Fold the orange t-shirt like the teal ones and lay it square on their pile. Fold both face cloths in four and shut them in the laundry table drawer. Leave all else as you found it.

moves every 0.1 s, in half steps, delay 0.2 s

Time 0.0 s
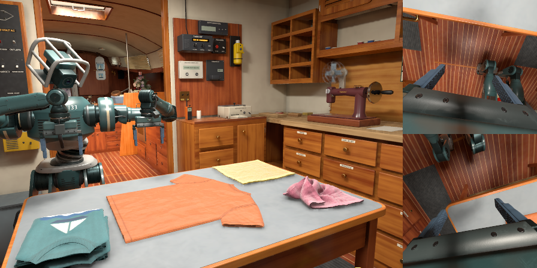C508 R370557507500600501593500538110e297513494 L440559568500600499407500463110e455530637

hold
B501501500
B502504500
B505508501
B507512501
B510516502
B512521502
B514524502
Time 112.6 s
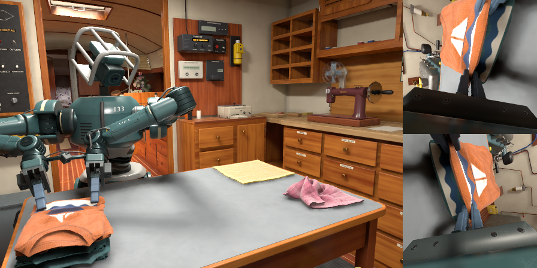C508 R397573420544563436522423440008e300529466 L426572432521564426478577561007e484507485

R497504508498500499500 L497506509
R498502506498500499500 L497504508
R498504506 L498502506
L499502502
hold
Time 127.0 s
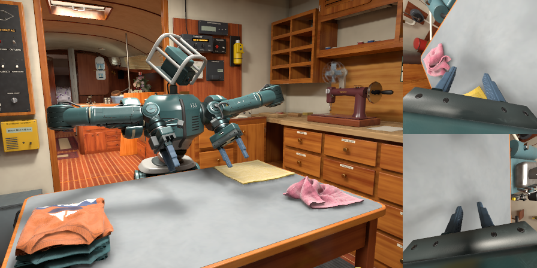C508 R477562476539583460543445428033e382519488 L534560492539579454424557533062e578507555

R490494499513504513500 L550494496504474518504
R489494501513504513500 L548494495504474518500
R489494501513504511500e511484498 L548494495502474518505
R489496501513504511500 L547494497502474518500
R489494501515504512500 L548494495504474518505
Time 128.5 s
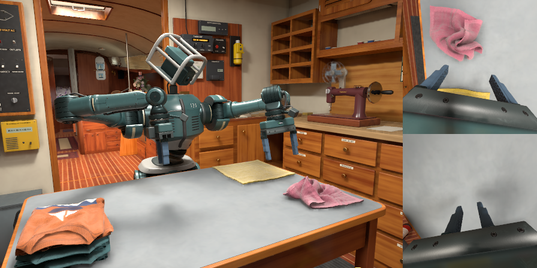C508 R468557476507599491545489411033e390512485 L571555488515598483404510472095e589513568

R494496500508502507500 L527494496503486510500
hold
L501500498500500500500
hold
L499502497500502500491
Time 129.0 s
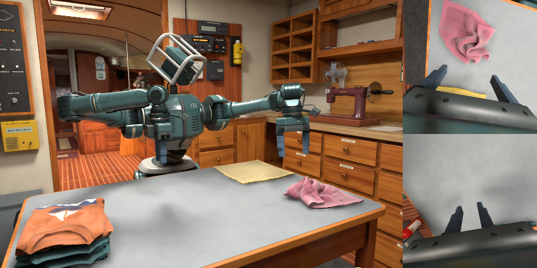C508 R466556476500600500544500410033e393511485 L579553487506599488409500458100e589513568

L487508487503512499500
L476514477504526499483
L471520473504532499500
L473520474504532499491
L475520474504532499500
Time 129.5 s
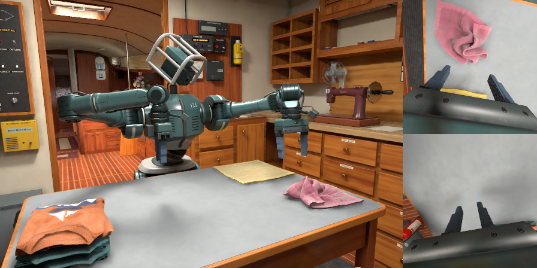C508 R466556476500600500544500410033e393511485 L577555485505599489406501466083e587513565

L476520477504534499491
L477522480506534502500
L481520481506532502491
L484520484504532499500
L486522485504532499491
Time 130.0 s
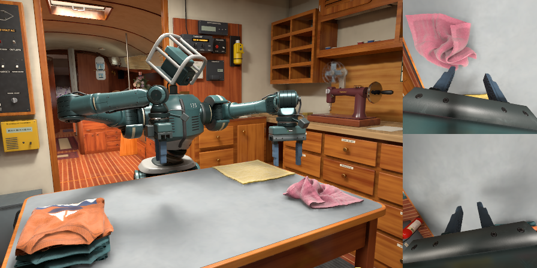C508 R466556476500600500544500410033e393511485 L570560478502600493400501496066e582516557

L489520488504532499500e484506480
L491522490504532499492e485502482
L494522494504534499500
L498522495504532499500
L499522496504520499500
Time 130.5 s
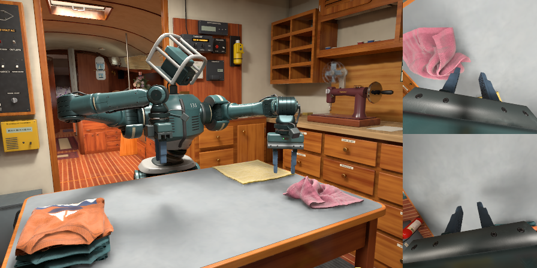C508 R466556476500600500544500410033e393511485 L567566475500600497403501524040e578518551

L501522496
L503522499500500500500
L504524499
L504524499
L504522501
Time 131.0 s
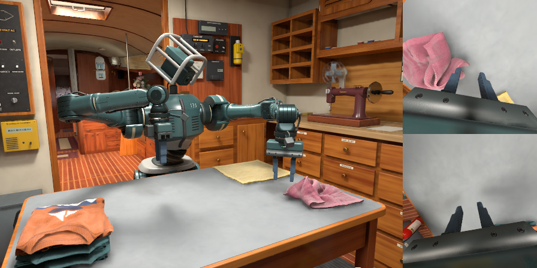C508 R466556476500600500544500410033e393511485 L566571474500600500408500539040e576521549

hold
L502504501
hold
hold
L495506502
L492510504
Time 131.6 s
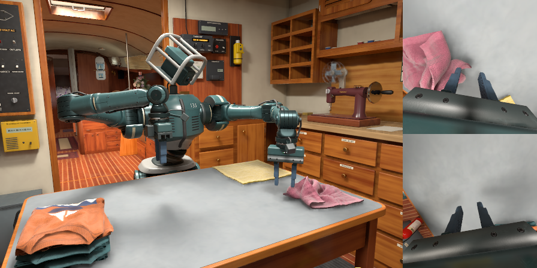C508 R466556476500600500544500410033e393511485 L567576474500600500408500539040e576523549

L492514504
L494516504
L497520503
L500520500
L501522498
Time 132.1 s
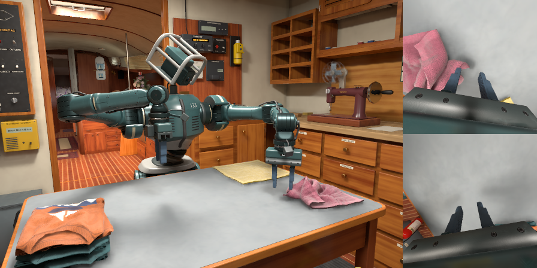C508 R466556476500600500544500410033e393511485 L566578474500600500408500539040e577525550

L501520496
L501518496
L503514497
L503512499
L503512499
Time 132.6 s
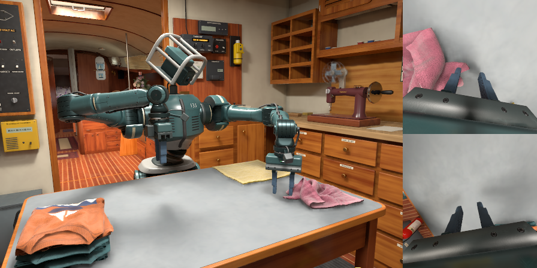C508 R466556476500600500544500410033e393511485 L566583474500600500408500539040e577527549

L503512499
hold
hold
L500510500497500490500
L501508498491500482495
L503508499491500482500e508486509
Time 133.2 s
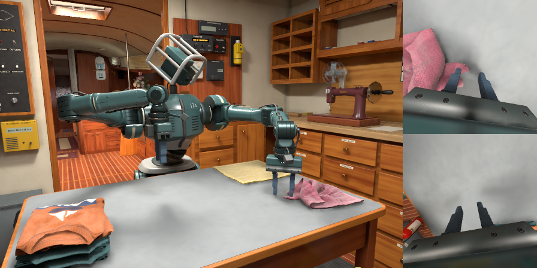C508 R466556476500600500544500410033e393511485 L566584474501600500408501539040e576528549

R500500500 L504506499496500488494
L507502498497500490500
L505504498498500493495
L507502498498500495500
L507502498498500495495
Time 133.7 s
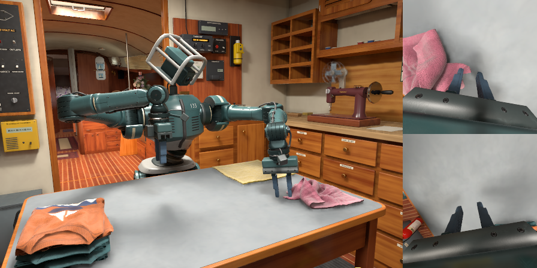C508 R466556476500600500544500410033e393512485 L567585473514599494409515538030e577525550

L507502498498500495500
L507502498499500496494
L508502496499500496500
L505500498498500495495
L507500498
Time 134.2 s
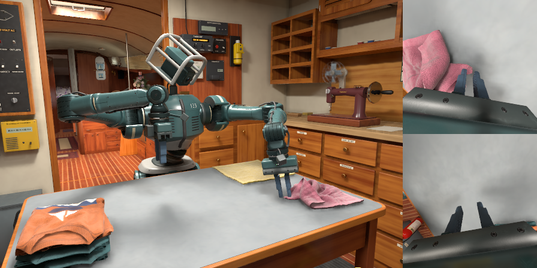C508 R466556476500600500544500410033e393511485 L569585473519598492410520538015e577525550

L507500498500500500495
L508500496500500500495
L505500498
hold
hold
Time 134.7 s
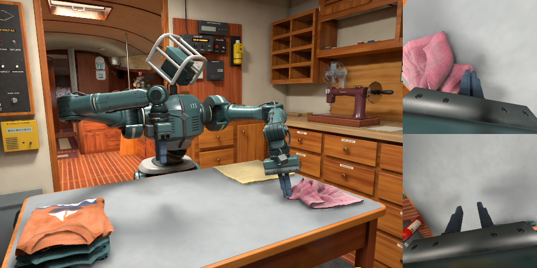C508 R466556476500600500544500410033e393511485 L570584472521597491410523537002e577525550

hold
L500496500
L498488499
L498480499
L496476499
L496472501
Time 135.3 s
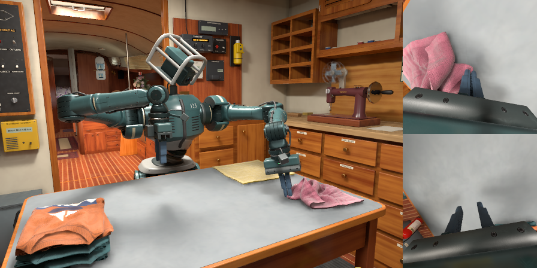C508 R466556476500600500544500410033e393511485 L571583472521597491410523537002e577524550

L494470500
L494466500
L494464500
L492458499
L491452501
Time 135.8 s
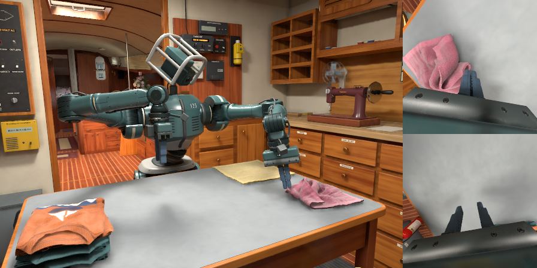C508 R466556476500600500544500410033e393511485 L569576472521597491410523537002e577521550

L489448501
L489448501e494470500
L494466500
hold
hold
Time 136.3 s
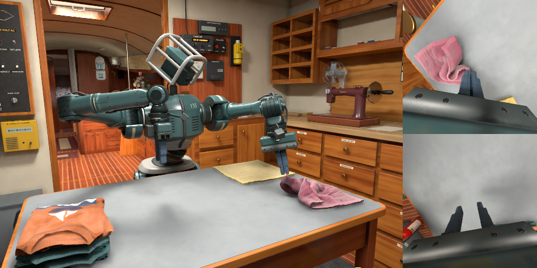C508 R466556476500600500544500410033e393511485 L567564472521597491410523537002e576515550

hold
hold
L494480500498498506500
L489460501497498509500
L489448501496496511500
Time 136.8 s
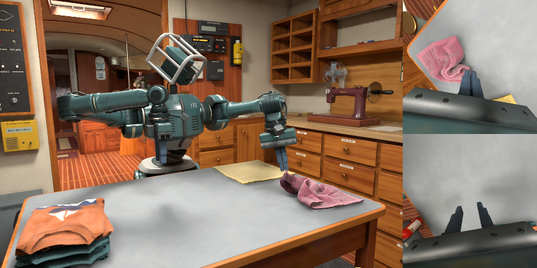C508 R466556476500600500544500410033e393511485 L567562472521597491410523537002e576514550

L489450501496496511500
L487452500495496513500
L487452502495496513500
L485452501496496511500
L485452501496496511500
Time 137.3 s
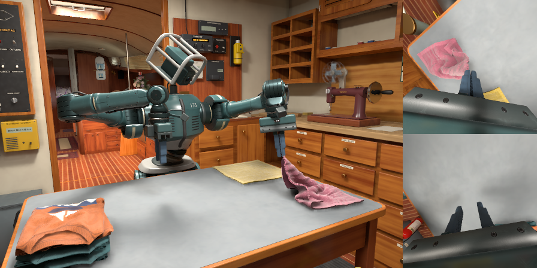C508 R466556476500600500544500410033e393511485 L563549473510599488407514534002e576510552

L483454500496496511500e495480502
L485452501496496511500e494478504
L482452502497494514500e493480502
L480454502499490515500
L480454502499488515500
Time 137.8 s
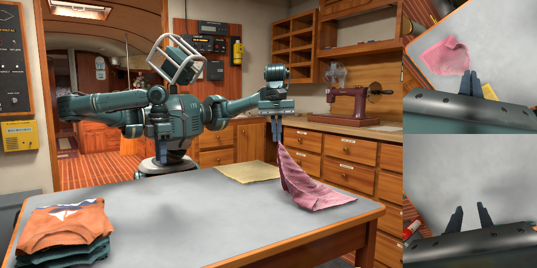C508 R466556476500600500544500410033e393511485 L559537473501599485405505530002e575506553

L480454502499488515500
L480452504499488515500
L478454503499488515500
L476454502501488515500
L476454502500488517500
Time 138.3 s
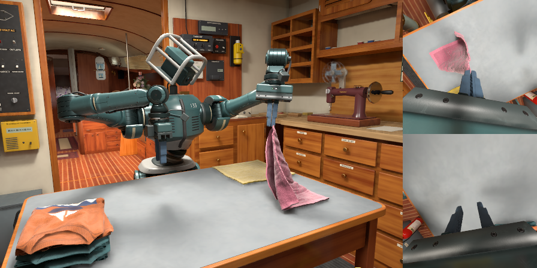C508 R466556476500600500544500410033e393511485 L554525474489598484402493520002e573502552

L476456502499488516500
L476458502499488515500
L476460502499488515500
L474460502499490515500
L475464504500492513500e492482504
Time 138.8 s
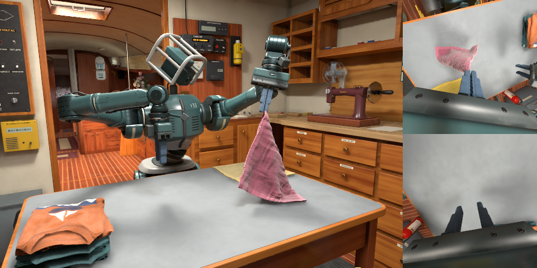C508 R466556476500600500544500410033e393511485 L547513475478596482403479510002e570498551

L473466504500492513500
L472466503500492513500
L472466503500494513500
L472466503500496513500
L472468503498494512500
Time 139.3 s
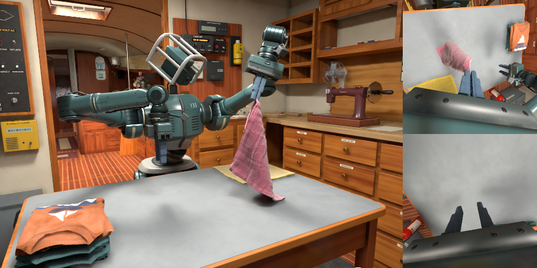C508 R466556476500600500544500410033e393511485 L540504476468593480405468502002e568494551

L470468502498494512500
L469468504500494513500
L468470502501494511500
L467472503501494511500
L467474503500494513500
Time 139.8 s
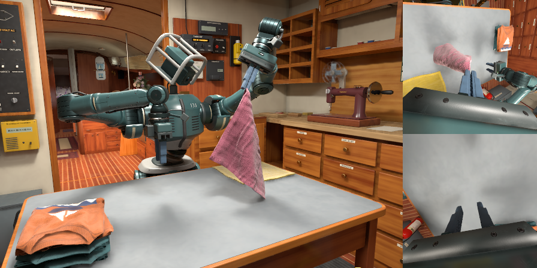C508 R466556476500600500544500410033e393511485 L533496477459589478409458498002e565492551

L467474503500494513500
L465476503500494513500
L467478503498496512500
L480486502499498508500
L494494500
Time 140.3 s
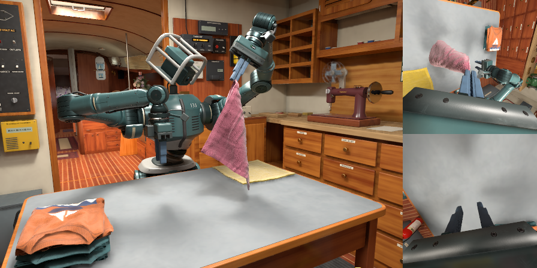C508 R466556476500600500544500410033e393511485 L524490478452584475414449493002e563490551

hold
hold
hold
hold
hold
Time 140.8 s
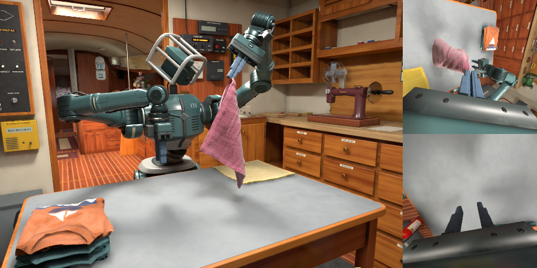C508 R466556476500600500544500410033e393511485 L522488478450583475416447493002e563490550

hold
hold
hold
hold
hold
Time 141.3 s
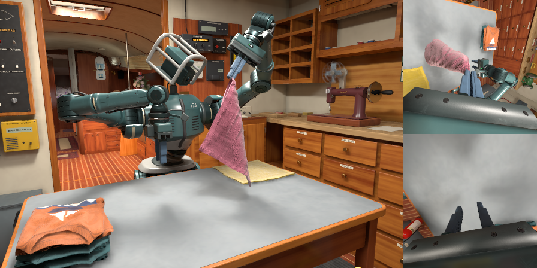C508 R466556476500600500544500410033e393511485 L522488478450583475416447493002e563490550

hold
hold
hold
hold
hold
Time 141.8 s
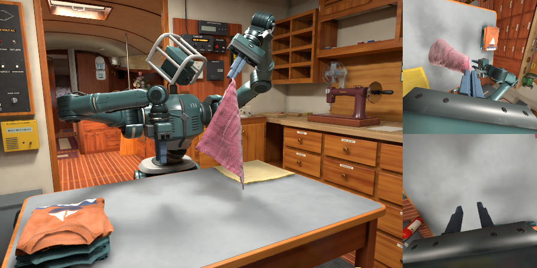C508 R466556476500600500544500410033e393511485 L522488478450583475416447493002e563490550

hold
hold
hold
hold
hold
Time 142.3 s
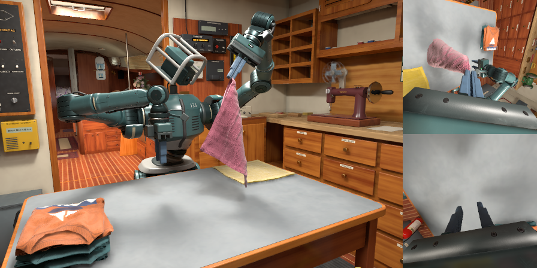C508 R466556476500600500544500410033e393511485 L522488478450583475416447493002e563490550

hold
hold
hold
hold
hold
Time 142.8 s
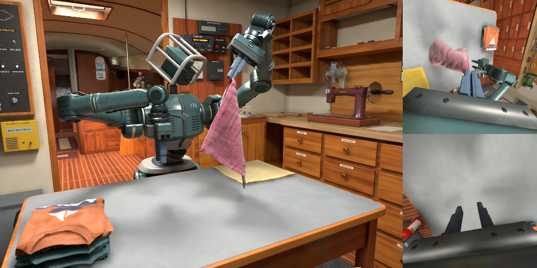C508 R466556476500600500544500410033e393511485 L522488478450583475416447493002e563490550

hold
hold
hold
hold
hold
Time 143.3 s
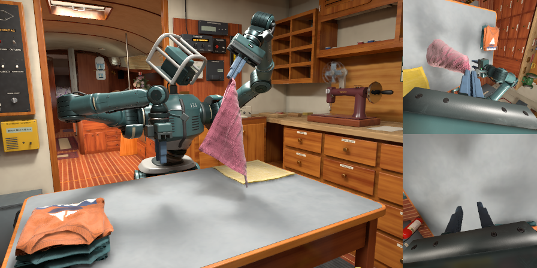C508 R466556476500600500544500410033e393511485 L522488478450583475416447493002e563490550

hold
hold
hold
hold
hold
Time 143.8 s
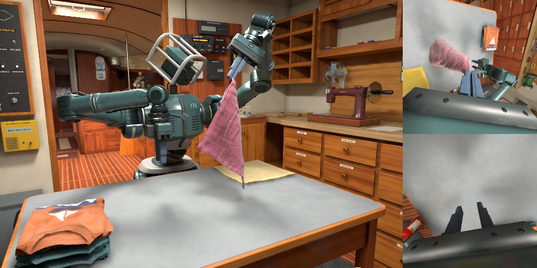C508 R466556476500600500544500410033e393511485 L522488478450583475416447493002e563490550

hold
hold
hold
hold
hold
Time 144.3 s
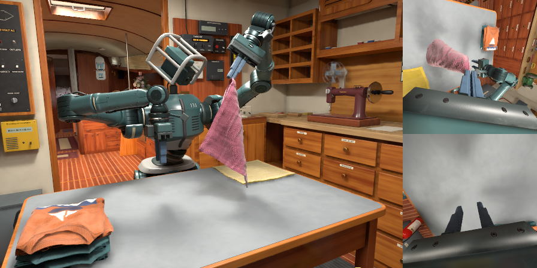C508 R466556476500600500544500410033e393511485 L522488478450583475416447493002e563490550

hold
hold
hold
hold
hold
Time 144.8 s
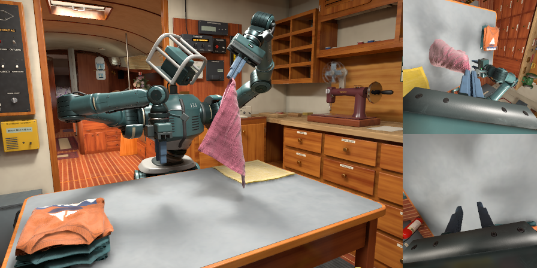C508 R466556476500600500544500410033e393511485 L522488478450583475416447493002e563490550

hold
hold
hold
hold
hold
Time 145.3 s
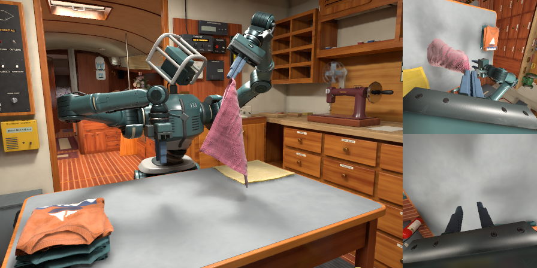C508 R466556476500600500544500410033e393511485 L522488478450583475416447493002e563490550

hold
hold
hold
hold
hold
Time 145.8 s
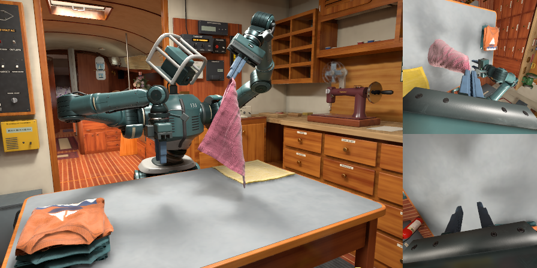C508 R466556476500600500544500410033e393511485 L522488478450583475416447493002e563490550

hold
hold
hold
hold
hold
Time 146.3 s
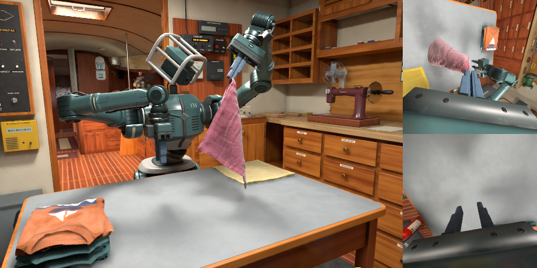C508 R466556476500600500544500410033e393511485 L522488478450583475416447493002e563490550

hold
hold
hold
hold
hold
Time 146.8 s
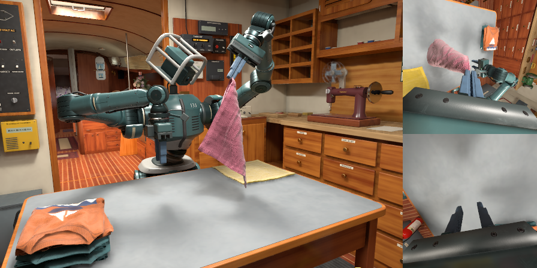C508 R466556476500600500544500410033e393511485 L522488478450583475416447493002e563490550

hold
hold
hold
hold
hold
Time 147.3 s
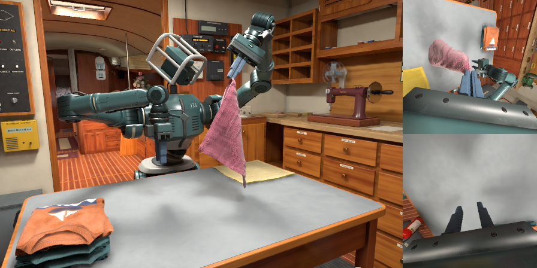C508 R466556476500600500544500410033e393511485 L522488478450583475416447493002e563490550

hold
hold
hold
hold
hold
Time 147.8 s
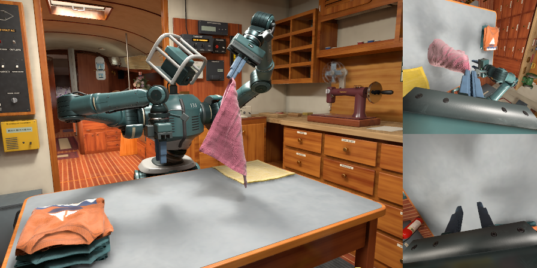C508 R466556476500600500544500410033e393511485 L522488478450583475416447493002e563490550

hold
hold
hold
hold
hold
